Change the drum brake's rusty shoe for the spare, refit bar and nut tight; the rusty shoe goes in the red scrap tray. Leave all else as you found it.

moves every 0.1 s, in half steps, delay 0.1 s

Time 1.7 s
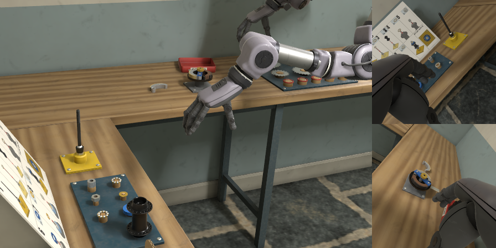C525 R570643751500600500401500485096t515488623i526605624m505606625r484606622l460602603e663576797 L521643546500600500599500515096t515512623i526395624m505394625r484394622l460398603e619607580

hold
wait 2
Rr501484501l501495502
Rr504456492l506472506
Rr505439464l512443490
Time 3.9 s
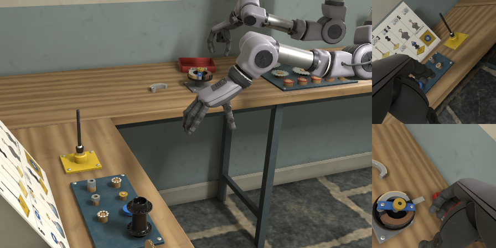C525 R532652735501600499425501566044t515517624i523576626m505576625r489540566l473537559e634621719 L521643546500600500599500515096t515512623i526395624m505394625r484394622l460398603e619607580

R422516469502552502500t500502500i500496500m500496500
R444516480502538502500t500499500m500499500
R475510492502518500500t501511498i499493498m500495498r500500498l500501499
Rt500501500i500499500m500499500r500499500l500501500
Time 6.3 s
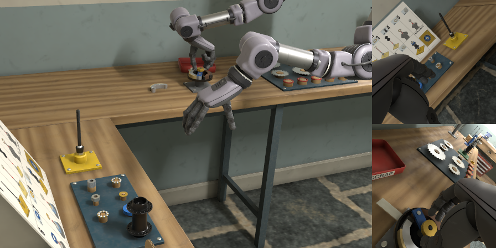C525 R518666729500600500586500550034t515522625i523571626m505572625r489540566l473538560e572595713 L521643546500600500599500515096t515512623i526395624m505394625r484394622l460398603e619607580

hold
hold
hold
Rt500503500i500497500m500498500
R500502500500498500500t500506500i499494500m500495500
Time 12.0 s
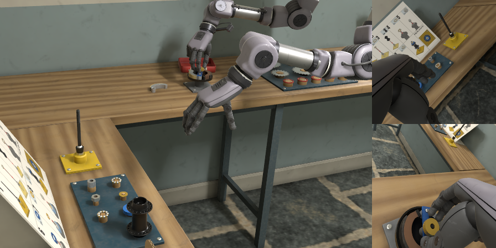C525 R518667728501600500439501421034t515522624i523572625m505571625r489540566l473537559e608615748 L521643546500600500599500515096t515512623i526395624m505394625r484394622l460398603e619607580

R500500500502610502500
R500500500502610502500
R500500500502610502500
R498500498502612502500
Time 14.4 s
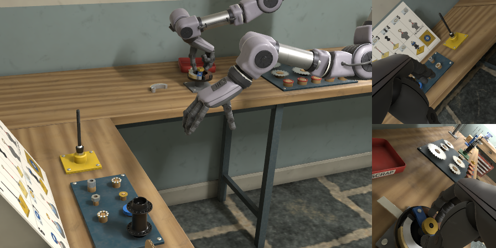C525 R517667728500600500586500551029t515525624i522569625m505568625r489540566l473537559e572594712 L521643546500600500599500515096t515512623i526395624m505394625r484394622l460398603e619607580

Rt500504500i500495500m500495500
R500500500500494500500i500500499m500495500
R500500500500476500500t499500500i500499500m500499500
R500500500500452500500t500507498i500495499m500497498r500500499l500500499
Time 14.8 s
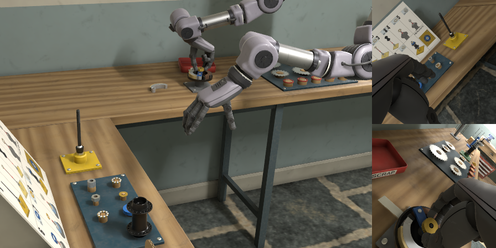C525 R517667728500600500582500557024t515527624i522567625m505565626r489540566l473537559e573595712 L521643546500600500599500515096t515512623i526395624m505394625r484394622l460398603e619607580

R498500498500422502500t501513496i499492498m500494497r500500497l500500497
R498502500500402502500t502514496i499491498m500493497
R500500500500394502500t502511497i499492498r500500497l500500497
R500500500500390500500t502513496i499491497m500493497r500500497l500500498
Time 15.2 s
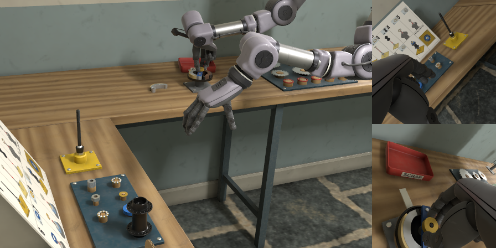C525 R518667728500600499541501591021t515529624i522566625m505564625r489540564l473537556e584604709 L521643546500600500599500515096t515512623i526395624m505394625r484394622l460398603e619607580

R498500500500390502500t502515496i499490497m500492497r500500497l500500498
R498500498500392502500t501516495r500500497l500501498
R500500498500390502500r500501497l500501498
R498500498500392502500l500501498
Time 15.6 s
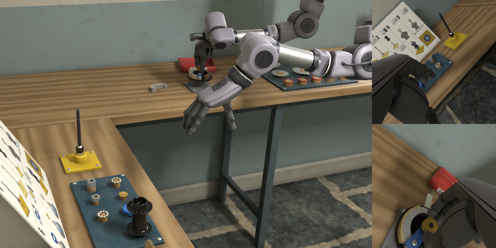C525 R518667728500600499466501594020t515529624i522566625m505564625r489540560l473538554e606615709 L521643547500600500599500515096t515512623i526395624m505394625r484394622l460398603e619607580

R500500498500390502500r500501497l500501498
R500500498500390500500
R500500498500390500500
R500500500500390500500r500501499l500501499
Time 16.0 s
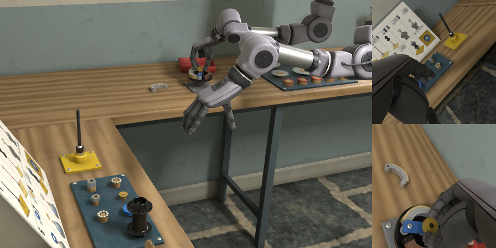C525 R518667729501600500406501534020t514529624i522565625m505564625r488541556l472539552e622620720 L521643547500600500599500515096t515512623i526395624m505394625r484394622l460398603e619607580

R500500498498388500500
R500500498498388500500
R500500498498392500500
R500500498498388500500
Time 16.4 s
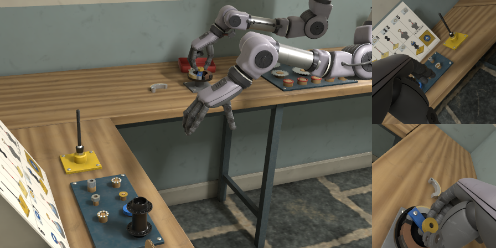C525 R518667729500600501406500466020t514529624i522565625m505564625r488542556l472540551e621620734 L521643547500600500599500515096t515512623i526395624m505394625r484394622l460398603e619607580

R500500498498390498500
R500500498498390498500
R500500498498392498500
R500500500498388498500
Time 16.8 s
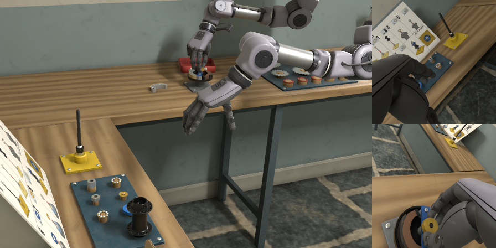C525 R518667729500600501465500406020t515529624i522565625m505563625r488542556l472540551e603613748 L521643547500600500599500515096t515512623i526395624m505394625r484394622l460398603e619607580

R500500500498388498500t503516495r500501500
R500500498500390500500
R500500498500390500500
R500500500502388500500
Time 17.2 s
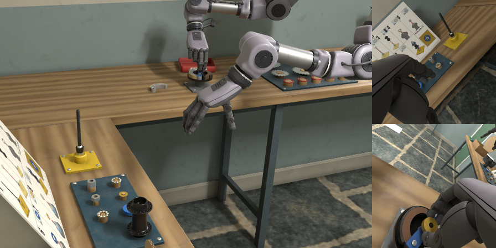C525 R517667729499600499533500406020t516529624i522566625m505563625r488543556l472540551e587606743 L521643546500600500599500515096t515512623i526395624m505394625r484394622l460398603e619607580

R500500500502388498500
R502498500502396498500
R502498500502434500500
R502500500504470500500
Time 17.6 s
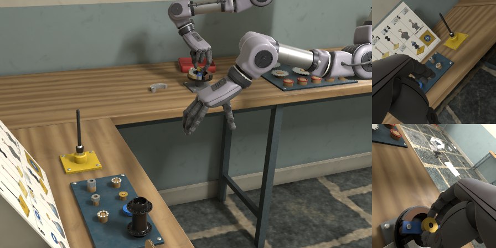C525 R517666728500600498588499452020t516529624i522566625m505563625r488543556l472540551e568591728 L521643546500600500599500515096t515512623i526395624m505394625r484394622l460398603e619607580

hold
hold
R500500502502502500500t500513497i499493498m500496498
Rt500504499i500498499m500498499
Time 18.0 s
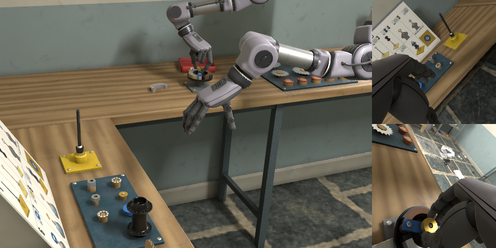C525 R517666728500600499591500458020t516528624i522565625m505563625r488543556l472540551e565589726 L521643546500600500599500515096t515512623i526395624m505394625r484394622l460398603e619607580

Rt500499500i500501500m500501500
R500500502500506502500
R500500502500526500500t500499500i500501500m500501500
R500500502500550500500
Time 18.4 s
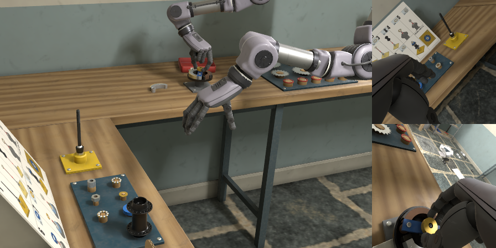C525 R517666728500600499587500451024t516526624i522567625m505564625r488543556l472540551e567590727 L521643546500600500599500515096t515512623i526395624m505394625r484394622l460398603e619607580

R500500502502578500500t500497500i500503500m500503500
R502502500500596500500i500503500m500504500
R502502500498606500500i500503500
R502500500498612502500m500504500r500499503l500499502
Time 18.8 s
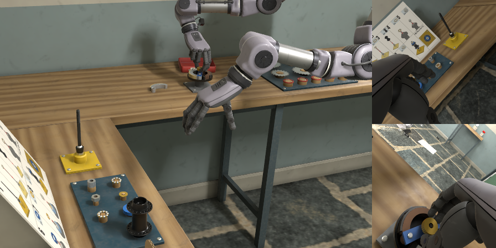C525 R517666729500600501550500413030t516524624i523570625m505568625r488543556l472540551e576599735 L521643546500600500599500515096t515512623i526395624m505394625r484394622l460398603e619607580

R502500500498612502500r500497506l501498505
R502500498498612500500t499499500r500497507l501498506
R500500498498612500500r500498506l500499505
R500500498498610502500r500500504l500500504
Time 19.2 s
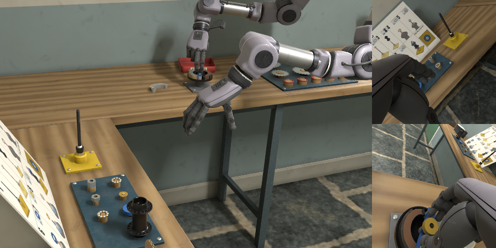C525 R518666729501600501474501403033t516523624i523571625m505571625r489540562l473538556e598611747 L521643547500600500599500515096t515512623i526395624m505394625r484394622l460398603e619607580

R502502498498610502500
R500502498500610502500
R500500498500612502500r500500501
R498498498502610502500
